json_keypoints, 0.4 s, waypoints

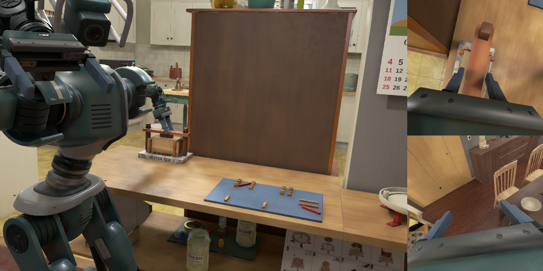R 325 -408 1271, 80 -34 -50, -40 -91 -2, 110. L -52 750 948, 41 0 -91, 1 -100 0, 49. Base. Camera 686 -831 1324, -32 92 -22, 94 34 5
{"right": {"points": [229.3, -366.7, 1331.1, 351.4, -348.4, 1272.7, 298.7, -467.2, 1270.2]}, "left": {"points": [-100.4, 750.2, 1057.3, -51.2, 715.7, 947.8, -51.9, 785.1, 947.6]}, "base": [0.0, 0.0, 0.000]}

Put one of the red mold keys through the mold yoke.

{"right": {"points": [229.4, -366.7, 1331.0, 351.4, -348.4, 1272.7, 298.8, -467.2, 1270.2]}, "left": {"points": [-100.5, 750.2, 1065.3, -51.2, 715.3, 955.8, -52.0, 785.5, 955.6]}, "base": [0.0, -0.1, 0.000]}
